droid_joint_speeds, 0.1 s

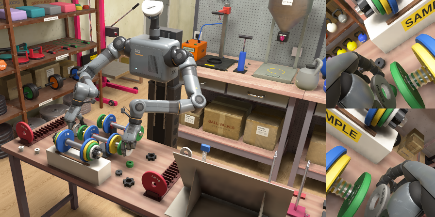R joints 37 40 -47 100 32 -82 58, 600 -149 92, -21 0 -98, 97 -10 -21, 41, tips 16 8 123, 27 85 125, 6 45 64, -14 43 57. L joints 29 42 -38 103 31 -83 53, 590 205 89, -21 -1 -98, -97 -15 21, 40, tips 17 -11 124, 27 -90 126, 6 -45 63, -14 -43 56. Torso joints 676. Base. Camera 1702 997 972, -79 -44 -43, -50 86 5

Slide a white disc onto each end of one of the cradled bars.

[-0.01, -0.08, -0.06, -0.02, -0.08, -0.02, 0.10, 0.73, 0.000, 0.000, 0.000, 0.000, 0.000, 0.000, 0.000, 0.000, 0.000, 0.000, 0.000, 0.000, 0.04, -0.07, -0.10, 0.03, -0.13, -0.13, 0.13, 0.74, 0.000, 0.000, 0.000, 0.000, 0.000, 0.000, 0.000, 0.000, 0.000, 0.000, 0.000, 0.000, 0.000, 0.000, 0.000, 0.00]
